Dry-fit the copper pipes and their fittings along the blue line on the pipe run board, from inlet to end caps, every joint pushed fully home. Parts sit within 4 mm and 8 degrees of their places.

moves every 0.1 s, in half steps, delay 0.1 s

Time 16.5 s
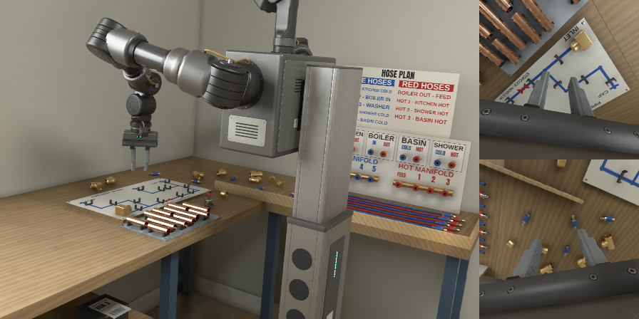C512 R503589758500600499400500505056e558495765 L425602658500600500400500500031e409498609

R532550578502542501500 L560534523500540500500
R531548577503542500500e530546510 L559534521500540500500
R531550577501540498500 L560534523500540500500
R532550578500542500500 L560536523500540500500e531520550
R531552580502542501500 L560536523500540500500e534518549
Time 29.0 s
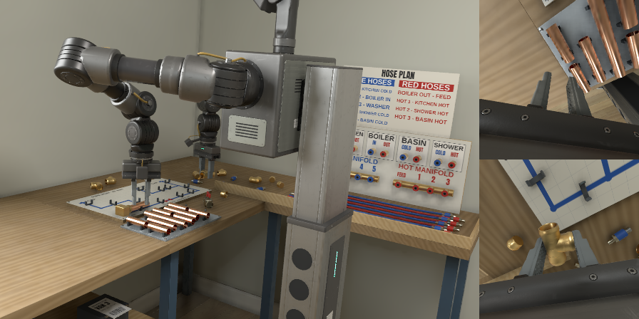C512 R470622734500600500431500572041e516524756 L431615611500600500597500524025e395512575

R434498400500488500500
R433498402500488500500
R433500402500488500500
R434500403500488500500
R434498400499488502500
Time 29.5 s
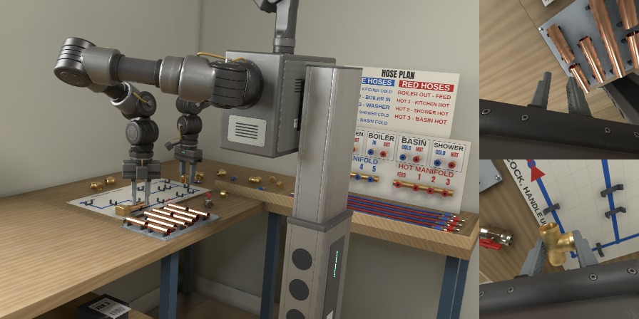C512 R453622710500600500424500565041e494526740 L431615611500600500597500524025e395512575

R432498399499488502500e425500413
R434500400500490500500
R434502403500490500500
R441508411500488500500
R451516425499488502500
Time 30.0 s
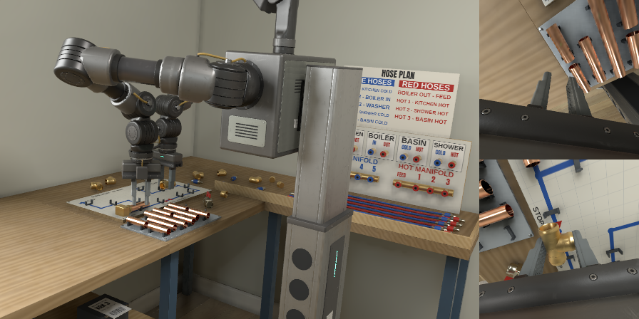C512 R437622686500600500419500558041e478527718 L431615611500600500597500524025e395512575

R464518447500490503500
R476516468
R491508486500496500500
hold
R500498500500500500500
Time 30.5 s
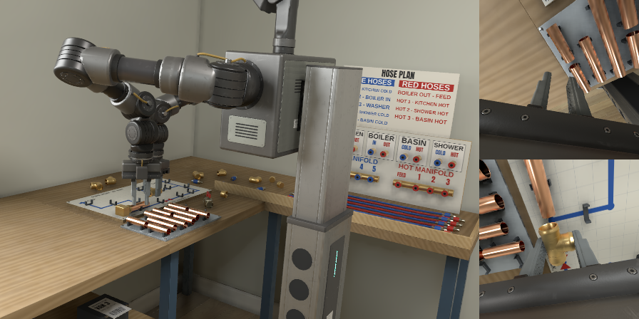C512 R430626676500600500415500553041e473530709 L431615611500600500597500524025e395512575

hold
hold
R500514500
R500526500
R500534500
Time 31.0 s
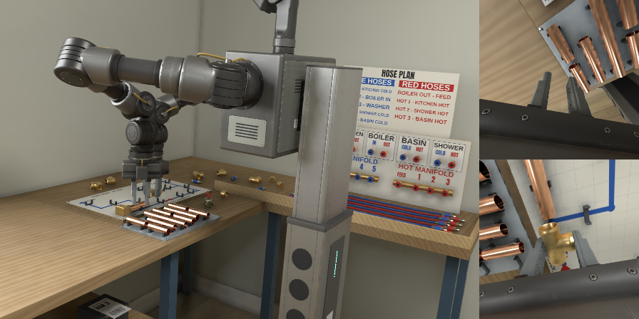C512 R430628676500600500415500553041e473531708 L431615611500600500597500524025e395512575

R498530499
R500526497
R500516497
R498506496
R496502492
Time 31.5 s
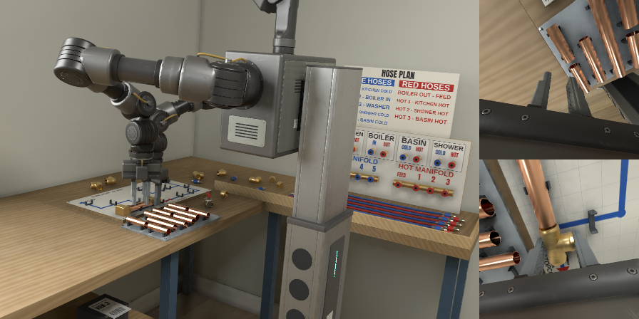C512 R429634676500600500415500553041e473535706 L431615611500600500597500524025e395512575

R492500487
R492500484
R492498484
R494498488
R494498491
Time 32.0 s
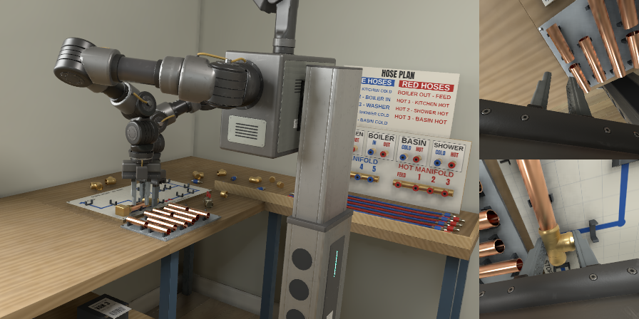C512 R427634672500600500415500553041e472536702 L431615611500600500597500524025e395512575

R496500492
hold
R498498496
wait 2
R498498496500500500510
hold
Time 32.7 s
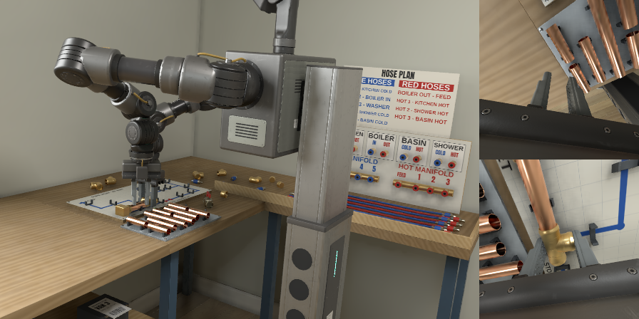C512 R427634672500600501415500553041e471536701 L431615612500600500597500524025e395512575

hold
R500498500 L500500500502498501500
R502486501 L505502504500494500500
R502472501 L512502511500486500500
R502454501 L522506524500476500500
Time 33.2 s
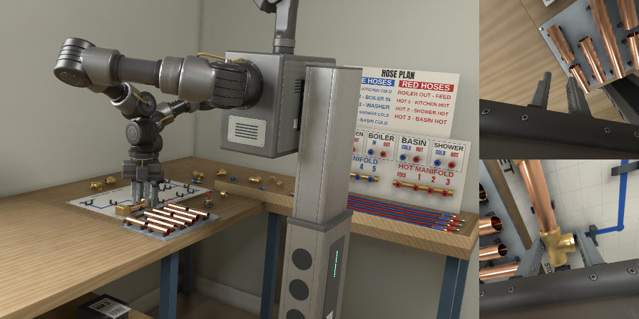C512 R427632671500600501415500553051e471534701 L432615612500600500596500527025e396512576

R506446505500498500491 L531510535500468500500
R521456512500492500500 L542514548500464500500
R538472525498488499500 L551514556500462500500e522512595
R561486539498484499500 L554516562499462502500
R578488552500482500500 L554516562499462502500
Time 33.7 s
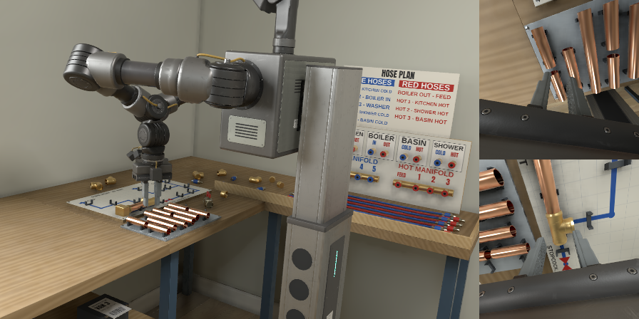C512 R431623674500600500412500548042e474527711 L441618622500600500585500552025e400515595

R594488561500480500500 L555518560500462500500
R599488562500480500500 L552516558500462500500
R600488563498480499500 L547514551500462500500
R599490562500480497500 L538512543500464500500
R601490566500480497500 L528510530503470500500
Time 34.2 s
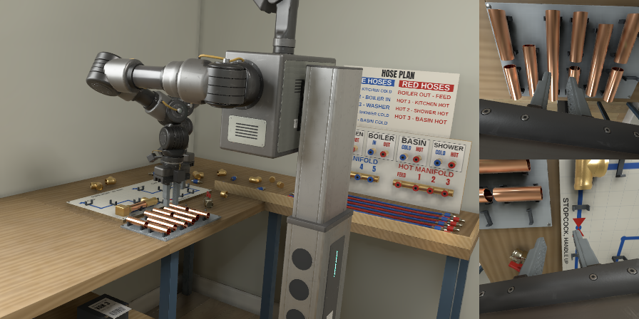C512 R455620689499600500405499533042e488523734 L454622635500600499564501577025e408521613

R600490563501480498500 L517506517502478501500
R600488563500482500500 L508502506
R599488562500482500500 L503500502500496500500
R600488563500480500500e590482567
R600490563501480498500e591484561
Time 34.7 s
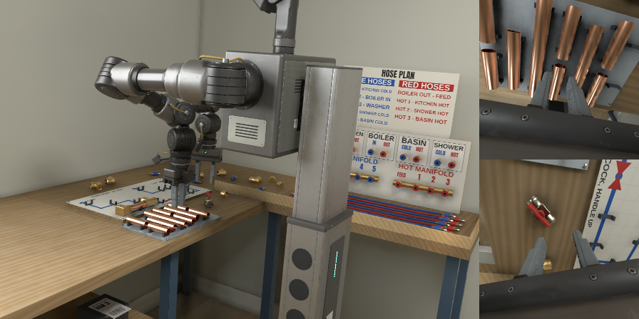C512 R479617704499600500401499517042e509520752 L457623639500600500553500585025e410522616

R588490556500480497500e588486552
R575490547500482497500e581490541
R554492534501484498500
R535494520500488500500
R517498510
